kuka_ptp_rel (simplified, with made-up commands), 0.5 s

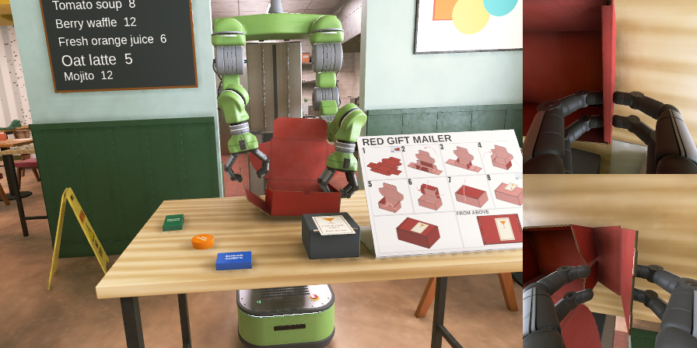R joints -2 -32 96 39 54 -127 137, 463 -147 122, 0 15 -99, 3 -99 -15, 48, tips 18 -32 131, 18 32 131, -18 32 131, -18 -31 131. L joints -4 -10 47 69 59 -132 -33, 486 121 52, 1 -18 -98, -2 98 -18, 5, tips 18 9 129, 18 -12 128, -18 -11 129, -18 10 129. Torso joints 720. Base. Camera 1499 -174 368, -97 6 -22, 7 100 -4

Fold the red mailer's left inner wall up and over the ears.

R: PTP_REL {A1 -1.64, A2 -0.22, A3 0.49, A4 -0.02, A5 -0.03, A6 0.01, A7 1.64}
R: GRIP(47.3)
L: PTP_REL {A1 -0.10, A2 -0.05, A3 0.03, A4 0.03, A5 -0.01, A6 0.04, A7 0.08}
L: GRIP(0.0)
L: SET_index({index_x 0.0, index_y -1.1, index_z 1.2})
